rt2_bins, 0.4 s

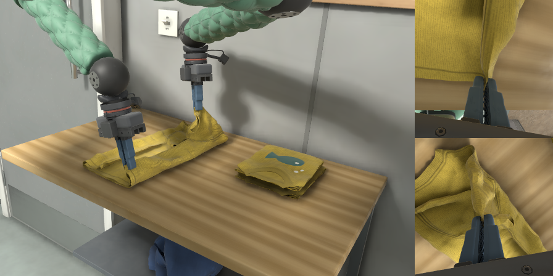R 881 -33 946, -10 -17 -98, -47 -86 20, 3. L 582 -50 874, 0 -26 -97, 1 -97 26, 4. Base. Camera -13 -658 1283, 78 51 -37, 56 -82 5

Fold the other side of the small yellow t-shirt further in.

0 128 158 109 104 141 102 244 127 139 121 99 128 128 243 128 128 128
